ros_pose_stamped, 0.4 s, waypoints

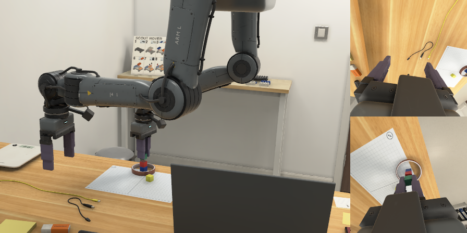R 343 -235 68, 0 0 -100, -24 -97 0, 19. L 434 162 181, 0 0 -100, 0 -100 0, 94. Base. Camera -206 1144 629, 29 -92 -27, -95 -31 2
right_pose: {position: {x: 0.3430, y: -0.2351, z: 0.0683}, orientation: {x: -0.993, y: 0.122, z: 0.000, w: 0.002}}
right_gripper: {position: 0.0189}
left_pose: {position: {x: 0.4340, y: 0.1623, z: 0.1813}, orientation: {x: -1.000, y: 0.000, z: 0.000, w: 0.000}}
left_gripper: {position: 0.0940}
base: {forward: 0.0000, left: 0.0000, turn_left: 0.000}

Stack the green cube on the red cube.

right_pose: {position: {x: 0.3430, y: -0.2351, z: 0.0623}, orientation: {x: -0.991, y: 0.131, z: -0.005, w: 0.000}}
right_gripper: {position: 0.0110}
left_pose: {position: {x: 0.4340, y: 0.1621, z: 0.1812}, orientation: {x: -1.000, y: 0.000, z: 0.000, w: 0.000}}
base: {forward: -0.0004, left: -0.0002, turn_left: 0.000}
